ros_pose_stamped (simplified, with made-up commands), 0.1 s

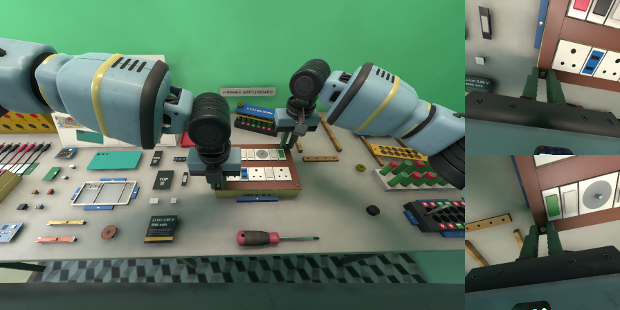R 571 -174 64, 0 -1 -100, -1 100 -1, 15. L 425 38 64, -1 0 -100, -1 -100 0, 16. Base. Head 0 50. Camera 204 0 448, 64 0 -77, 0 -100 0
right_pose: {position: {x: 0.5709, y: -0.1737, z: 0.0637}, orientation: {x: -0.005, y: 1.000, z: -0.004, w: 0.002}}
right_gripper: {position: 0.0154}
left_pose: {position: {x: 0.4253, y: 0.0379, z: 0.0636}, orientation: {x: 1.000, y: -0.005, z: -0.003, w: 0.000}}
left_gripper: {position: 0.0155}
base: {forward: 0.0000, left: 0.0000, turn_left: 0.000}
head: {pan: 0.001, tilt: 0.874}

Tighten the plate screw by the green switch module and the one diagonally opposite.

right_pose: {position: {x: 0.5709, y: -0.1736, z: 0.0630}, orientation: {x: -0.005, y: 1.000, z: -0.004, w: 0.001}}
right_gripper: {position: 0.0031}
left_gripper: {position: 0.0021}
head: {pan: 0.003, tilt: 0.873}
